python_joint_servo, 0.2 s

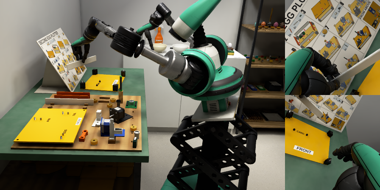R joints 120 40 -62 124 -97 110 -101, 424 -74 1062, 0 0 -100, 100 0 0, 96, tips 15 -12 123, 21 106 124, 4 106 125, -13 107 122, -28 104 102. L joints 138 32 -113 81 91 -63 42, 676 130 1003, 3 4 -100, -99 12 -2, 0, tips 15 -40 124, 24 -53 126, 7 -53 125, -10 -43 56, -22 -41 51. Torso joints 140. Base. Camera -142 1264 1378, 35 -85 -38, -92 -40 3
right.servo_j([2.090, 0.691, -1.083, 2.170, -1.701, 1.923, -1.757])
right.gripper.move(0.096)
right.move_thumb(0.015, -0.012, 0.123)
right.move_index(0.021, 0.106, 0.124)
right.move_middle(0.004, 0.106, 0.125)
right.move_ring(-0.013, 0.107, 0.122)
right.move_little(-0.028, 0.104, 0.102)
left.servo_j([2.414, 0.565, -1.965, 1.414, 1.581, -1.091, 0.740])
left.gripper.move(0.000)
left.move_thumb(0.015, -0.040, 0.124)
left.move_index(0.024, -0.053, 0.126)
left.move_middle(0.007, -0.053, 0.125)
left.move_ring(-0.010, -0.043, 0.056)
left.move_little(-0.022, -0.041, 0.051)
torso.move(0.140)
base.move(0.000, 0.000, 0.000)

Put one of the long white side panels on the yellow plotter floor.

right.servo_j([2.089, 0.692, -1.083, 2.172, -1.702, 1.921, -1.757])
left.servo_j([2.388, 0.367, -1.998, 1.278, 1.539, -1.150, 0.969])
left.move_thumb(0.018, -0.061, 0.115)
left.move_index(0.021, -0.040, 0.120)
left.move_middle(0.005, -0.044, 0.120)
left.move_ring(-0.010, -0.043, 0.055)
left.move_little(-0.021, -0.041, 0.051)
base.move(0.000, 0.000, -0.001)
